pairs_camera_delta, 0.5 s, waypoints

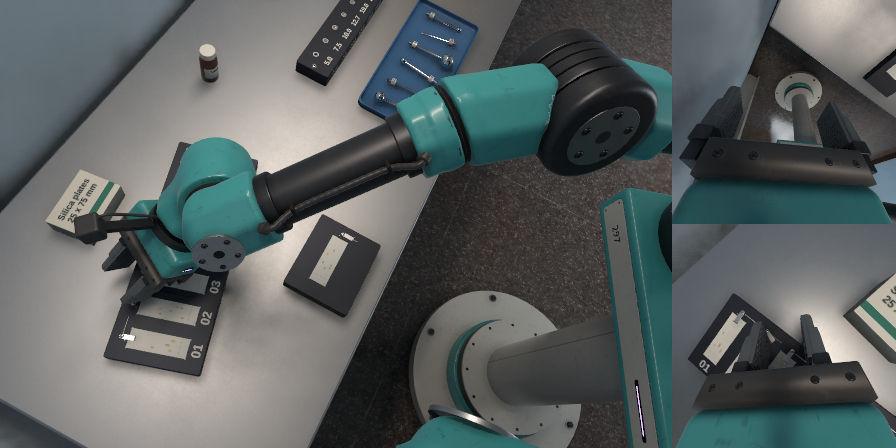R -263 68 619, -69 60 39, -57 -79 22, 40. L -2 267 389, -17 37 91, 10 -92 39, 94. Camera 678, 17 -37 -91

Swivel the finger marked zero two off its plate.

R: position x=-4 y=-3 z=+0 grip=-1
